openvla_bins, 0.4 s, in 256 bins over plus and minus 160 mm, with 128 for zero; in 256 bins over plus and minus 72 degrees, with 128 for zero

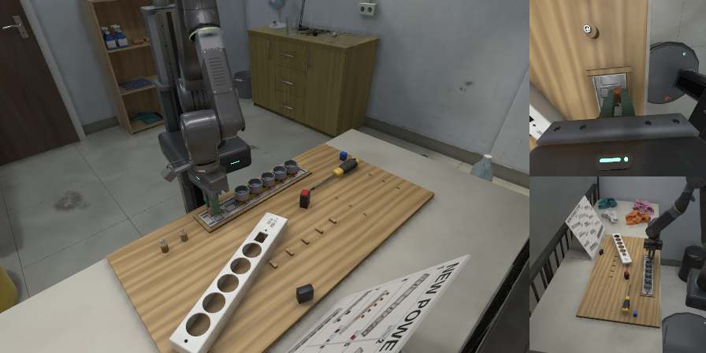R -134 80 789, 3 81 58, -65 -42 63, 11. Base. Camera 556, -3 -82 -58

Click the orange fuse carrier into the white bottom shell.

128 132 131 128 127 127 0 128 128 128
